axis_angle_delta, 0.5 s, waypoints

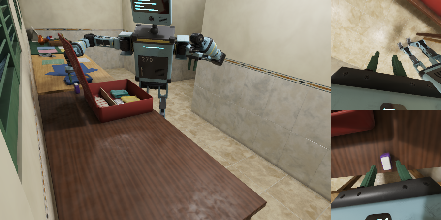R 308 -610 101, 15 13 -98, 64 -77 0, 55. L 407 306 295, 5 -5 -100, -65 -76 1, 36. Base. Camera 1814 135 654, -89 0 -45, -3 100 6

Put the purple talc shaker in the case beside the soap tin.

right position: 0.3 0.2 -4.4; rotation: 0.90 0.37 0.24 0.2; gripper: 5.2
left position: 0.0 0.0 0.0
base: 0.0 0.0 0.0
